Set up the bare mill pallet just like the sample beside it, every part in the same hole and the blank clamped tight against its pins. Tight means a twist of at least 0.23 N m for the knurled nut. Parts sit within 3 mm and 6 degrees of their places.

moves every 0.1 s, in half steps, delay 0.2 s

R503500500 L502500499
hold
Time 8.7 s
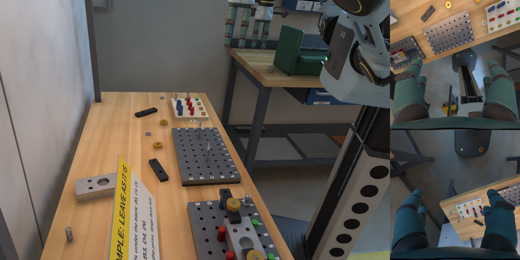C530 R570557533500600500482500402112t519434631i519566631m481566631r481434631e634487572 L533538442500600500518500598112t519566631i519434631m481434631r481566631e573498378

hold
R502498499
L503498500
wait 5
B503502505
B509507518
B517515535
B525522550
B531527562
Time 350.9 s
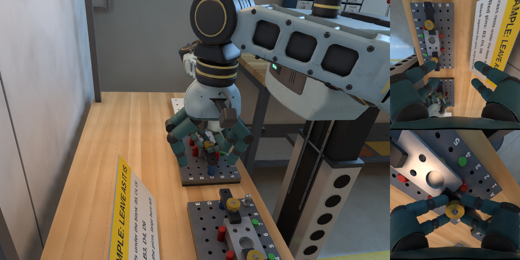C530 R522614418500600500581500441021t519482609i519518609m481518609r481482609e507567493 L513569346500600500402500482064t519540624i519461624m481460624r481540624e580525311

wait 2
R503488503
R502472506
R505442515
R506416529t500494500i500506500m500506500r500494500e477444517
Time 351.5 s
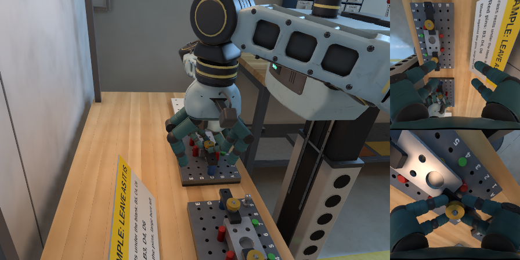C530 R522614418500600500581500441019t519483609i519518609m481517609r481483609e507567493 L513569346500600500402500482064t519540624i519461624m481460624r481540624e580525311

R516394555t500484507i500516508m500516508r500484508e469410540
R522382581t500476518i500528522m500528522r500472522e468382564
R528378603t500470520i500530520m500530520r500470520e479374584
R531376613e494378595
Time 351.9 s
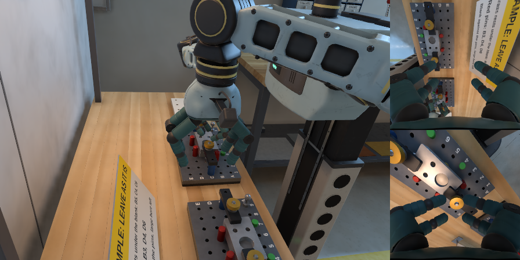C530 R523604422500600500581500441030t519477611i519522611m481522611r481478611e505561495 L513569346500600500402500482064t519540624i519461624m481460624r481540624e580525311

R528378603t500489505i500512504m500512504r500488504e507382589 Le500500500
R523386583e514390575
R516406552e516400549
R509432529
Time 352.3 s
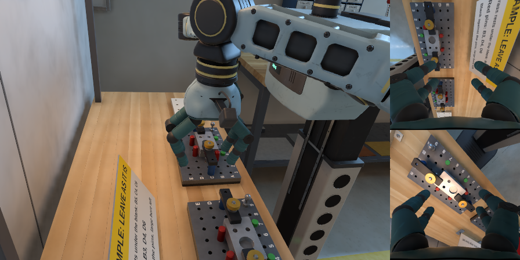C530 R527582439499600499581500441089t519447631i519552631m481552631r481448631e503538512 L513568346500600500402500482064t519540624i519461624m481460624r481540624e580525311

R506458513 L501500502
hold
hold
hold
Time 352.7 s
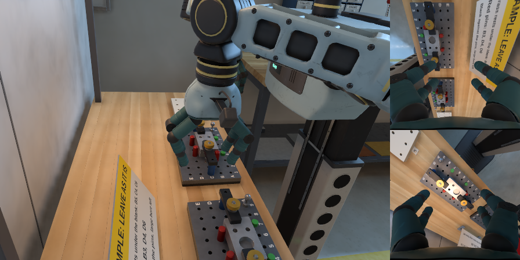C530 R529572444500600500581500441090t519447631i519554631m481553631r481447631e505529515 L513569346500600500402500482064t519540624i519461624m481460624r481540624e580524311

hold
hold
R501500502
hold
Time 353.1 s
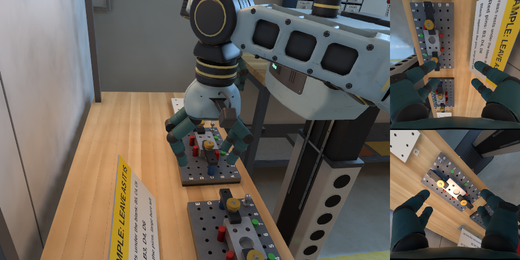C530 R529571444500600500581500441090t519447631i519554631m481553631r481447631e505528515 L513569346500600500402500482064t519540624i519461624m481460624r481540624e580524311

hold
hold
hold
hold
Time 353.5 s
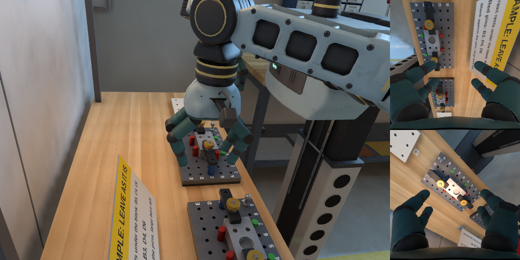C530 R529571444500600500581500441090t519447631i519554631m481553631r481447631e505528515 L513569346500600500402500482064t519540624i519461624m481460624r481540624e580524311

hold
hold
hold
hold
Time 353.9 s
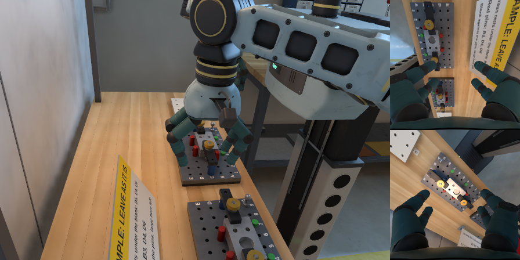C530 R529571444500600500581500441090t519447631i519554631m481553631r481447631e505528515 L513569346500600500402500482064t519540624i519461624m481460624r481540624e580524311

done
